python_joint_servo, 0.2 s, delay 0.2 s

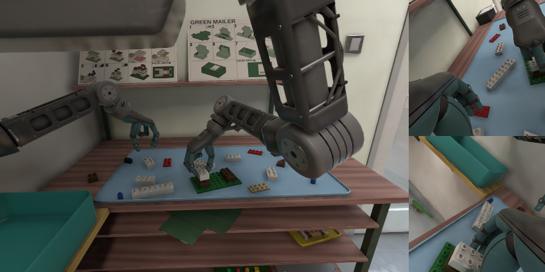R joints -3 24 -13 101 59 -90 -87, 352 -186 60, -1 0 -100, -24 97 0, 27, tips 15 24 124, 24 65 126, 6 66 125, -10 43 56. L joints 8 15 -37 108 22 -68 -7, 431 3 127, 0 0 -100, -67 74 0, 43, tips 15 -18 124, 24 -76 126, 6 -76 125, -10 -40 66. Torso joints 479. Base. Camera -257 -168 399, 94 -5 -34, -7 -100 -3
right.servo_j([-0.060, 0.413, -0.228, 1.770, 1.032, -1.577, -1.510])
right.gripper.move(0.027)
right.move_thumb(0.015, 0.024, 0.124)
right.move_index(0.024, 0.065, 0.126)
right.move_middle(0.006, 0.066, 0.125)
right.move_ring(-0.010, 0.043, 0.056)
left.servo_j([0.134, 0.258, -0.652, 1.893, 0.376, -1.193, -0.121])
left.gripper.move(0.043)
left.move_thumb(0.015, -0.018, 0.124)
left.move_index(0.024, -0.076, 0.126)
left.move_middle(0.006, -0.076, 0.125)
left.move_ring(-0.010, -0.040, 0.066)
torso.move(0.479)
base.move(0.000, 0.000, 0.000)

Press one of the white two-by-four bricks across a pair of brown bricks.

right.servo_j([-0.060, 0.409, -0.233, 1.751, 1.027, -1.560, -1.521])
right.gripper.move(0.012)
right.move_thumb(0.017, 0.039, 0.120)
right.move_index(0.023, 0.055, 0.123)
right.move_middle(0.006, 0.061, 0.123)
right.move_ring(-0.010, 0.042, 0.056)
left.move_index(0.024, -0.076, 0.125)
